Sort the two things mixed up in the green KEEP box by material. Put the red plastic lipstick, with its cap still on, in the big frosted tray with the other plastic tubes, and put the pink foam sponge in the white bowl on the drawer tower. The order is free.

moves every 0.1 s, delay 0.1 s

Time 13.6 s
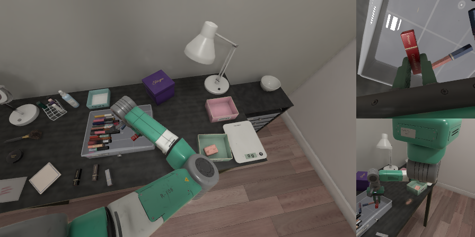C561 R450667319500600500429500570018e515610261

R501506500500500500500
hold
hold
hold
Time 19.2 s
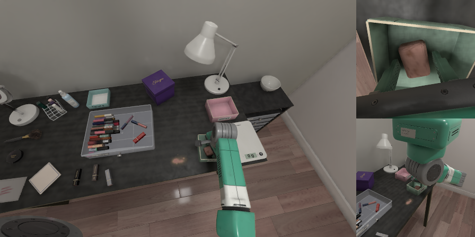C561 R543673299500600500464500593060e529599215

hold
R500500500
hold
R500500500500500500476
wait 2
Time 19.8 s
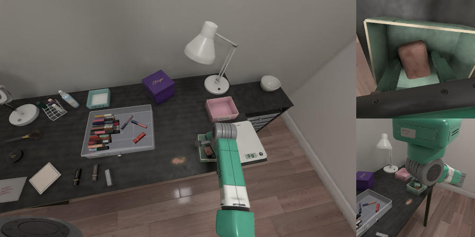C561 R543673299500600500464500593038e529599215

hold
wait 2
R500496500
R500488500
R500476500
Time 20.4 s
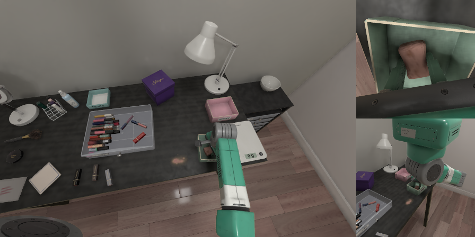C561 R543671299500600500464500593037e530599215

R500464500
R502454502e510479498
R505448504e512475502
R512448510e513473509
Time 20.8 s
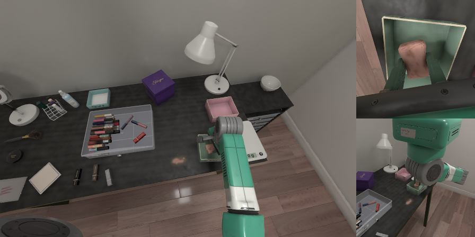C561 R544655300501600500464500593037e533592214

R521453517e512475518
R531464524e511478528
R539475530e510479536
R542487533e507483541
